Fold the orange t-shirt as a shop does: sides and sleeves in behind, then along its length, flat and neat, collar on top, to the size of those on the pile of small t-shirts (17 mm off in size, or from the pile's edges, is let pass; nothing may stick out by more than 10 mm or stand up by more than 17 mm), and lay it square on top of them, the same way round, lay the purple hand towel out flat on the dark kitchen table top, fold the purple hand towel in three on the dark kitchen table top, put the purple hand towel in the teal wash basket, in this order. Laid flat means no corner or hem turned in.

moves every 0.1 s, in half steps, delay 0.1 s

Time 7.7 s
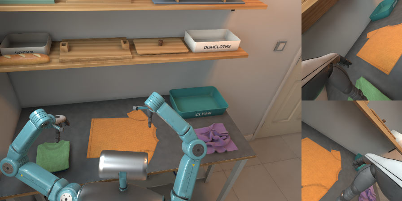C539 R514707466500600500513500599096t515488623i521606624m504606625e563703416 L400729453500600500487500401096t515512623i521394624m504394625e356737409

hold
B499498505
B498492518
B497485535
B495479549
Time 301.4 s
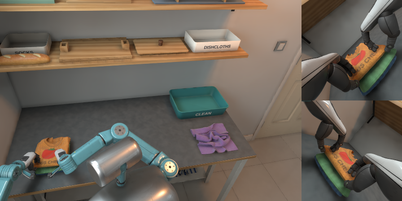C539 R396770434482596520452474584022t515528624i521565625m504565625e474724450 L365770429503597526502526403022t515472624i521435625m504435626e365744323

R500514500 L500514500
R500508500
R500504500
hold
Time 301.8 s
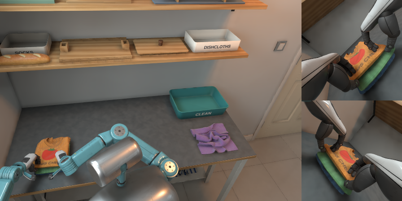C539 R396772434482596520452474584022t515529624i521565625m504565625e474726450 L365772429503596526502526404022t515472624i521435625m504435626e366745323

Lt501500501
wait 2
Lm500500499
Ri500499501 Li500499500
hold
Rt500505500i500495500m500495500 L501502502t500494500i500505500m500504501
R499498503i500493499 L501500502i500505500
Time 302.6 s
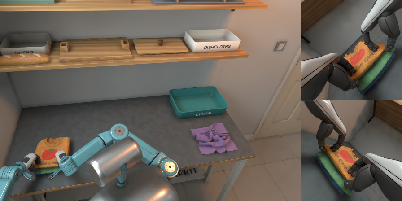C539 R396772434482596520452474584021t515529624i521565626m504565625e474726450 L365772429503597526502526403021t515471625i521435625m504435625e366745323

R499496503i500493499m500494500 L499498503t500493499i500505500m500505500
R499498503t500504500i500494500m500494500 L499498503t500493500i500506500m500506500
R499500503t500504500i500495500m500494500 L500500504i500506500m500506500
R499502503t500505500i500494500m500493499 Lt500494499i500507499m500506499
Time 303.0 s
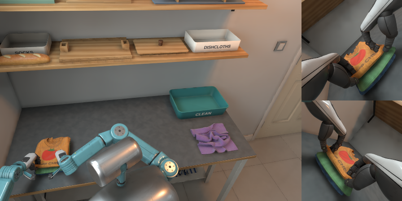C539 R396772435482596520452474584010t515533625i521558626m504559626e474725450 L365772430503597526502526403010t515465625i521440626m504439626e365745323

R499502503t500505500i500493499m500493499 L499502503t500494499i500509499m500507499
R499502503t499506500i500493499m500493499 L499502503t500495499m500507499
Rt499507500i500493499m500497499 Li499503499m500507499
R498502501t499505499i500495499m501496499 Lt500481494i499511496m500506497
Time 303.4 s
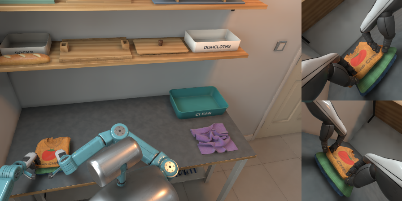C539 R395771435482596520452474584003t516536626i522553626m504555627e474725450 L365771431503596526502526403006t516466626i521445626m504445627e365745324

Rt501518493i498488495m501491496 Lt502468487i498519492m501509495
Rt502531486i497481491m501487494 Lt504459480i498525488m501512493
R500504500t504540480i497475487m501484492
L500504500t503461480i497525487
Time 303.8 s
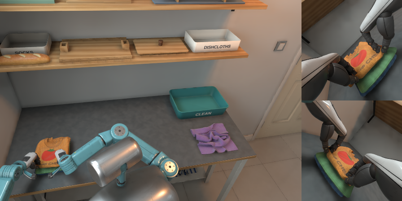C539 R395771435482596520452474584001t516536626i522551626m504553626e474725450 L365771431503596526502526403001t516462626i521446626m505446625e365745324

Rt504539480
hold
Ri497474487 L498504501
Rt504539480
hold
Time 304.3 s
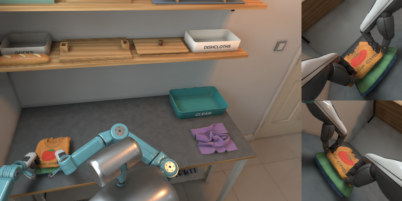C539 R395771435482596520452474584000t516536626i521551626m502552626e474725450 L365771431503596526502526403001t517462626i522446626m505446625e365745324

Rt504540480
hold
R503500501 L502502499500498500500
R504498500500498500500 L505498496
R506496500500496500500 L507496495500496500500
R508494499 L507494495
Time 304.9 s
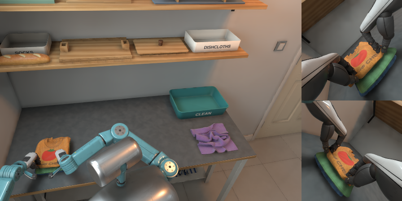C539 R396771435482596519451474583000t516536626i521551626m502551626e474725451 L366771430503596526504526404001t517462626i522446626m505446625e365744323

R508494499499496498500 L508494493500496500500
R508498497 L508496493500496500500
R508500497500496500500 L508500493500496500500
R508500497 L507500491
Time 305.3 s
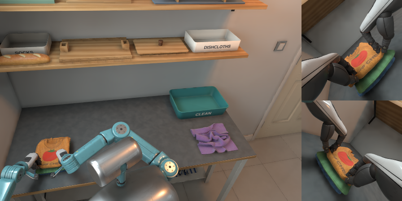C539 R398770435482597519449474582000t516536626i521551626m502551626e475724452 L367770429502596526506526404001t517462626i522446626m505446625e366744322

R507500495500498500500 L507502491500498500500
R504500494500498500500 L505502490500496500500
R504502494500496500500 L505502492
R504504494 L505502492
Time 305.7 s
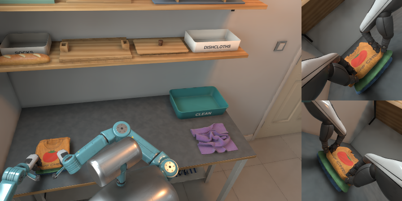C539 R399770434481596519447474581000t516536626i521551626m502551626e476724453 L368770427501596527508526404001t517462626i522446626m505446625e366744320

hold
L501502497
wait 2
R501500497 L499500498
R502500495t502529487i498484492m502494495 L500500496t502473487i498516492m500505496
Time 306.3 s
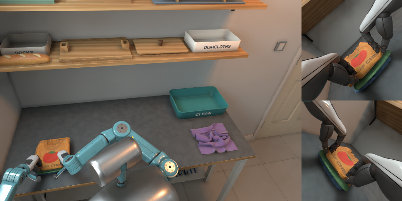C539 R399771433481596518446474580000t516536626i521551626m502551626e476724453 L369771426501596527508526404001t517462626i522446626m505446625e367744319

R504500494t500506496i500502499m502507499 L500500494t499495496i499497499m500494499
R504500494t499490499i499516500m502512499 L500500494t499511499i500484500m500486500
R502500495t499487499i498518500m501515499 L500500494t499515500i500486500m500486501
R502500495t499486500i499516499m500512500 L500500494t498516500i500488499m500490501
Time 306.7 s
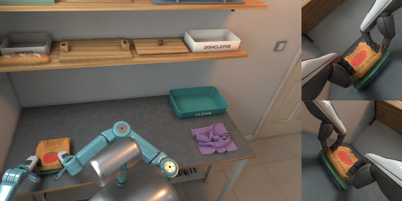C539 R400771432481596518446474580005t516537624i522556626m504558625e476724453 L369771425501596527508526404008t516463624i521440626m504439625e367744318

R503500497t500494500i500506499 L500500496t499507500i500497499m500497500
R503498497i500501500m500502501 L500498496t500501500
R501484497i500499500 L501484497
R501468497t500501500m500499500 L502468499
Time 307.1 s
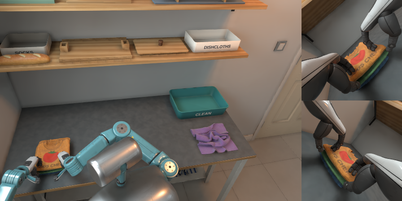C539 R400770431481596518446474580031t515524624i521570625m504570625e476724453 L369770424501596526508526404031t515477624i521430625m504431625e367744317

R500462500i500499500 L500462500498500501500t500499500
R499462503497500499500e508476497 L498462501496500500500
R498466505489500493500e509468495 L498466505489502498500
R497466510483502489500e512470498 L497466510480506499500
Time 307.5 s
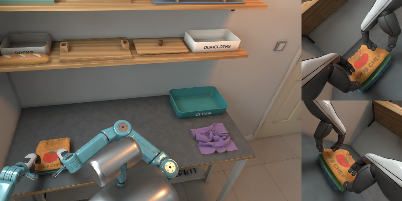C539 R400763431481597518446475580029t515525624i521569625m504569625e477720452 L369763424501597525508525403030t515476624i521431625m504431625e367742319

R495468517481502488500e511478500 L494468517476508498500
R495470521481502488500e508478499 L491468522476508498500
R493472526478502487500e509478497 L489472528476508498500e495470572
R491472533478502487500 L486474531474508499500
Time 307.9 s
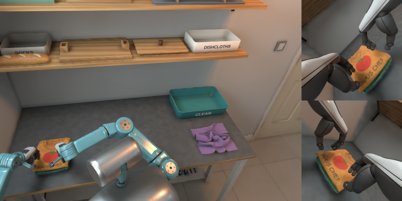C539 R400756434492600503446493584029t515525624i521569625m504569625e480714452 L368756427504600507503507400030t515475624i521431625m504431625e364736335

R490474538481502488500 L485476535477506500500
R491482540481502488500 L484482538477506500500
R489488540481502490500 L482486539478506499500
R488490543483502489500e489502487 L483490540480506499500
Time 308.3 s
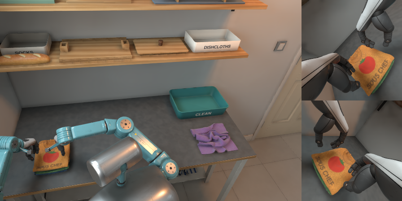C539 R398751441500599489447509584029t515525624i521569625m504569625e479714451 L365751433505599491498491400030t515475624i521431625m504431625e365731349

R489494540486500490500e485500482 L483494540480506499500
R490496536488500492500e483502478 L485496535483506500500
R494500524492502495500e487504483 L491498522
Re495500493 L496500506498500501500
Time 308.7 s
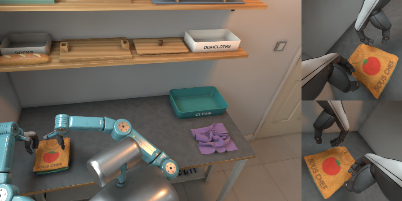C539 R396750450508597477449524583029t515525624i521569625m504569625e476715446 L361750441506597475493476403030t515475624i521431625m504431625e371726367

hold
hold
R498506511503500503500t500502500i500498500m500498500 L498506511503498501500t500497500i500501500m500502500
R495512521506500504500t500504500i500496500m500496500 L497512520506498500500t500495500i500504500m500505500
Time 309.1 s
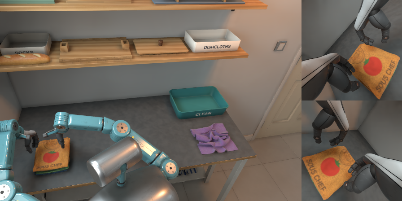C539 R396749450508597477449524583029t515525624i521569625m504569625e476715447 L361750441506597475493476403029t515475624i521431625m504431625e371726368

R494516525508502504500i500496500m500496500 L495516527508498499500t500495500
R493518528508502504500t500504500i500496500m500496500 L494516530509496501500i500504500m500504500
R492518531508502505500t500507499i500495499 L495518532509496501500t500498499i500501500m500501500
R493518534510502505500t500501500i500499500 L495520534511496500500t501488497i500507499m500504499
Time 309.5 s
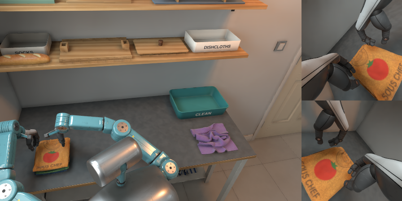C539 R395753455505598481450519584020t515529624i521564625m504564625e476717449 L360753447506598480495480402020t515470624i521435625m504436625e371728369

R493520532510502505500t500505498i500496499m500498499 L493520534511496500500t500499500i501500500m499500500
R493520532508502505500t501514495i500490497m500495498 L493520534511496502500t500493498i500505499m500503499
R492520535508502505500t500502500i500499500m500499500 L495520534511496502500t499506502i500499501m500499501
R492520535510502505500t500493502i500505501m500502501 L495520534511496500500i500499501
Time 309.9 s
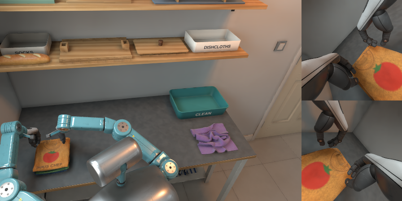C539 R393757463501599488450510586003t516540621i521556623m504560624e477720452 L358757455506599489499489401010t516464623i521439624m504438624e372731372

R492518531510502505500i500507502 L495520532511498500500
R494516530508502505500 L494518530511498500500t500502500
R495516527507502506500 L495514527509496501500
R494514524506502504500 L496514525509496501500
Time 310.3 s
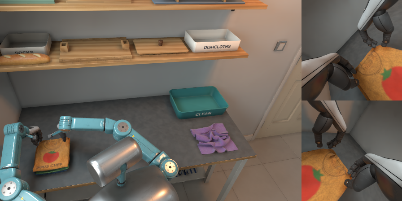C539 R391761470498600494451504587017t515531624i521563625m504563625e477722453 L357761461506600496500496400017t515469625i521437626m504437626e372734374

R497508514 L497508514
R499502503503500501500
R500500500 L500500500
hold
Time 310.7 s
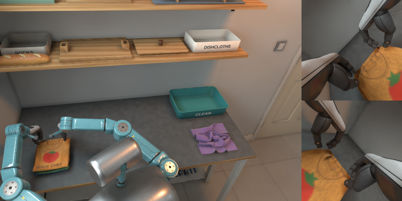C539 R390763473495600497452500588018t516530624i521563625m504563625e478723454 L357763465505600500502500400017t515470624i521437626m504437626e373735376

Rt500497500i500503500m500503500 Lt500502500i500497500m500497500
R500504504497500499500 L502502506497500499500t500503500
R499506509497502497500 L507504512497498499500
R498508511496504495500 L507508514497496497500
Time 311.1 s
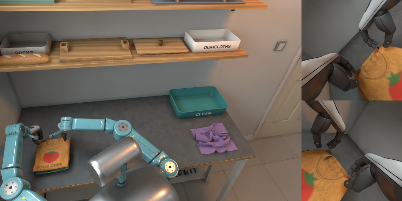C539 R390763473496600497452500588022t515528624i521565625m504565625e477723454 L357763465506600499502499400021t515471624i521435626m504435626e373735376

R499510509496504495500 L504510511495496498500
R500514504496504495500 L503512508
R500514504 L501512504498498501500
R498514501 L500514500
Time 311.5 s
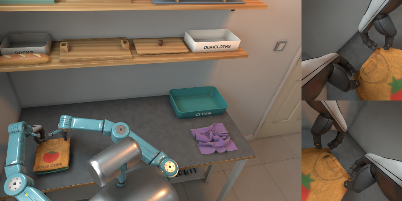C539 R390766475499600494455505589023t515528624i521566625m504566625e474726451 L358765468507600496504496400023t515472624i521434626m504434626e375735380

R500516500 L501514497
R501516497 L501514497
R501514497 L499512498e495500491
R501508497 L499508498
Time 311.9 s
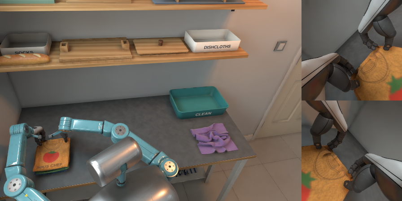C539 R390768475499600494455505589023t515527624i521566625m504566625e475727452 L358768467507600496505496400023t515472624i521434626m504434626e375737379

hold
R500500500
hold
Rt500501500i500498500m500498500 L500500500t500497500i500503500m500503500
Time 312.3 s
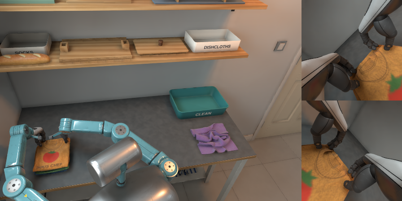C539 R390769475499600494455505589023t515528624i521566625m504566625e475727453 L358769467507600496505496400023t515472624i521434626m504434626e374736378

R501500497t500504500i500496500m500496500 L499498498t500494500i500506500m500506500
R502498495i500496500m500496500 L500498496i500506500
R502498495i500495500m500496500 L500498496t500495500i500506500m500506500
R502500495t500503500i500495500m500496500 L500500496t500496500i500506500m500506500
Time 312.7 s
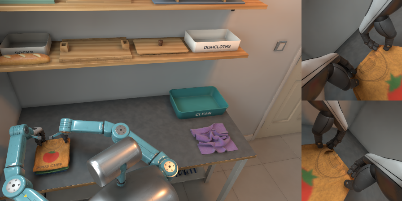C539 R390769474499600494455505589017t515530624i521563625m504562625e475727453 L358769467507600496505496400014t515468624i521439626m504439626e374736378

R503500497i500495500m500496500 L500500494t500496500i500506500m500506500
R502500495t500503500i500495500m500495500 L500500494t500496500i500507499m500506499
R502500495t500503500i500495500m500495500 L500500494t500495500i500507499m500506499
R502500495i500495500m500495500 Lt500495500i500506499m500506500
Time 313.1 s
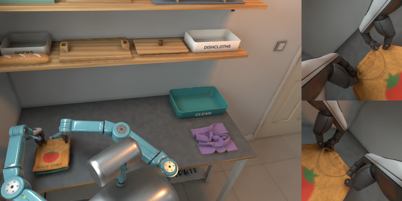C539 R391769473499600494455505589007t516534624i521556626m504556625e476727454 L358769465507600496505496400000t515463624i521447626m504447625e373736376

Rt499503501i500494500m500495500 Lt500495500i500505499m500505500
Rt499503500i500494499m500495500 Lt500493500m500504500
Rt500504500i500494498m500495500 Li499503499m500501499
Rt500506500m500495500 Lt502483494i498511496m500505497
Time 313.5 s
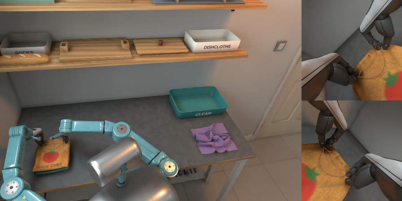C539 R391769473499600494455505589000t515536625i521551626m504551625e476727454 L358769465507600496505496400000t514461626i522449626m504452626e373736376

Lt504471487i497520491m501510495
Rt501509497i499495498m500497498 L499500498t506461480i496527486m501513493
Rt503523491i498485494m501492495
Rt504534483i497478489m501488493
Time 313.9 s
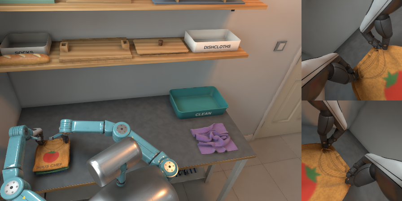C539 R391769473499600494455505589000t514537625i521550625m504548626e476727454 L358769465507600496505496400000t513454624i521454624m505452626e372737376

Rt506537481i498475487m501487493
Lt506467483
hold
hold
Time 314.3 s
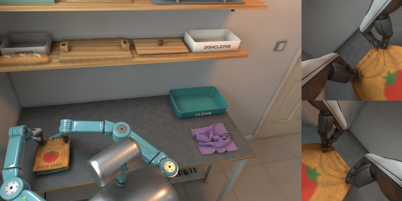C539 R391769473499600494455505589000t514539625i522549625m504546625e476727454 L358769465507600496505496400000t513453624i521454624m505452626e372737376

Lt506467482
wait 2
R500498500 L501496502
R499492503 L501492504
R497486503 L501488504
R497484503 L501486504
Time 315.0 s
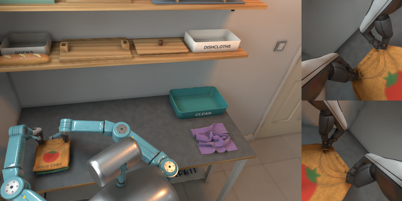C539 R391768473499600494455505589000t514539625i522549625m504546625e476726453 L358767465507600496505496400000t513453624i521454624m505452626e373736377

R497482503 L501484504
R497482503 L501484504
R497484503 L501484504
R499486503 L501486504
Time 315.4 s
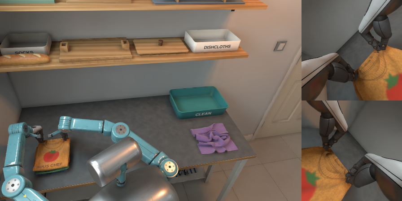C539 R390764474499600494455505589000t514539624i522549625m504546625e475725451 L359764466507600496505496400000t513453624i521454624m505452626e374734378

R499490503 L501492504t502503500i500497501m499498499
Li500496501
hold
Lt503489496i498507497m501504498
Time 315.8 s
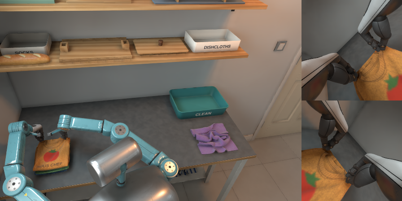C539 R390763474499600494455505589000t514539624i522549625m504546625e474725451 L359763467507600496505496400000t513456624i522450625m504450625e375733379

Lt504484493i498511495m501505497
Lt503490496i499506497m500503498
Lt502497498i501502499m499501499
Lt502500499i501500500m499500500
hold
L501500497502504499500t501502500i501498501m500498501
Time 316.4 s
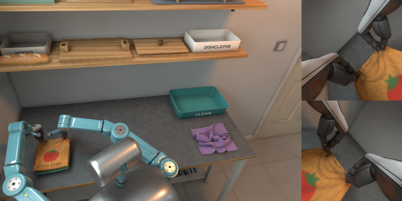C539 R390763474499600494455505589000t514539624i522549625m504546625e474725451 L359763467507600496505496400000t513456623i522450625m503449625e375733379

L504500494502508499500t501510501i502491501m500491501
L507500491502510499500t501517501i501483502m500487501
L510502492502512499500t500516501i499485500m500486500
L508502493502514499500t500509500i499492499
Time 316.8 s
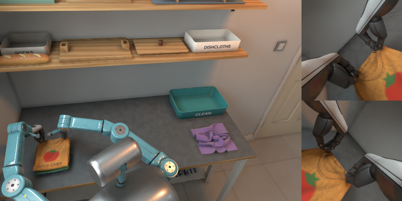C539 R390763474499600494455505589000t514539624i522549625m504546625e474725451 L360763466507600497500497400008t514465624i524441627m503441626e374734377

L505504492502516499500i499498499m501496500
L505504492502516499500
L504506494504516499500i499500500
L503508497502514499500t501500501
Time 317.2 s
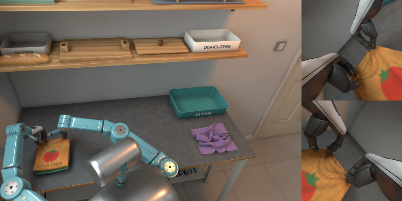C539 R390763474499600494455505589000t514539624i522549625m504546625e474725451 L361764464507600498487499401025t514474624i522433626m504433626e373736376

L502510499502510499500t501499501i499501500m500501500
L503514501502506499500m500501499
L500520500
L500524500
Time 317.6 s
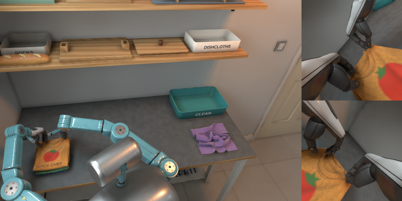C539 R390763474499600494455505589000t514539624i522549625m504546625e474725451 L362766464508600499481501402024t515473625i521434626m504434625e372738376

L500524500
L500518500
hold
hold
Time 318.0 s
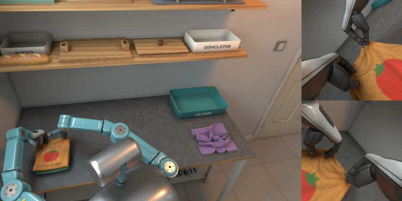C539 R390763474499600494455505589000t514539624i522549625m504546625e474725451 L362771464508600499481500402024t515473625i521434626m504434625e372740375

L499502498t500498500i500503500
L499504496t500494500i500507500m500504501
L499504496
L499502496t500494500i500507500m500505500
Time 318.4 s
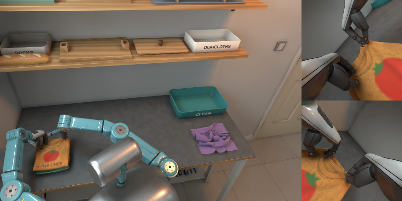C539 R390763474499600494455505589000t514539624i522549625m504546625e474725451 L361771463508600499481500402018t515470625i521438626m504436626e372741375

Lt500494499i500507499m500506499
L501502497t500494499i500508499m500506499
L500502496t500495500i500507500m500506500
Lt500496500i500506500m500505500
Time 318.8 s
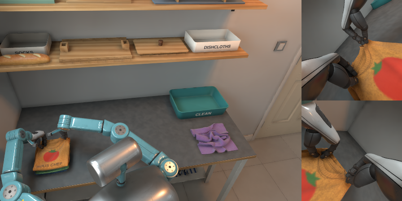C539 R390763474499600494455505589000t514539624i522549625m504546625e474725451 L362771463507600499481501402004t515463624i521446626m504442625e371741374

Lt500496500i500506499m500505500
Lt500494499i500506498m500506499
Lt500493500m500506500
Lt500497499m500506499
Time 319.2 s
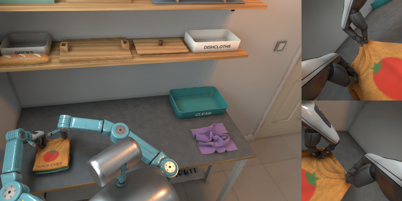C539 R390763474499600494455505589000t514539624i522549625m504546625e474725451 L361771462508600499481501402000t515462626i522450625m504447626e371741374

Lt500495498i499502499m501503498
Lt502482493i498510496m501507496
Lt504469487i497517492m501511494
Lt505462481i497524488m501514493
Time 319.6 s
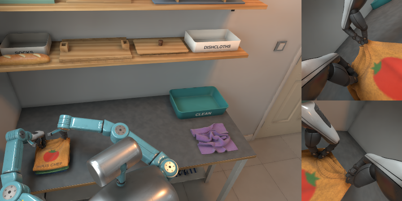C539 R390763474499600494455505589000t514539624i522549625m504546625e474725451 L361771462508600499481501402000t515460625i521451625m504448626e371741374

hold
Lm502514492
hold
Li497519489
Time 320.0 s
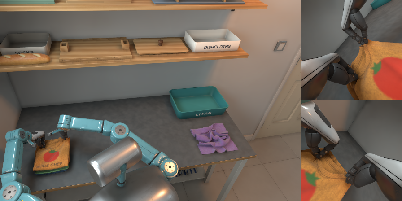C539 R390763474499600494455505589000t514539624i522549625m504546625e474725451 L361771462508600499481500402000t512454623i521456623m501448627e371741374

hold
hold
L498494501
L499486503
L500482506
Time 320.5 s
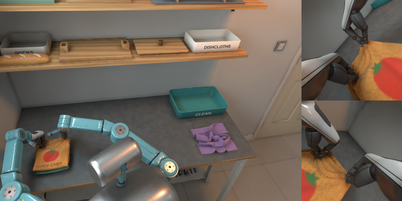C539 R390763474499600494455505589000t514539624i522549625m504546625e474725451 L361770462508600499481500402000t512453623i521456623m501448627e371741374

L500480506
L500478506
L500478506
L500478506
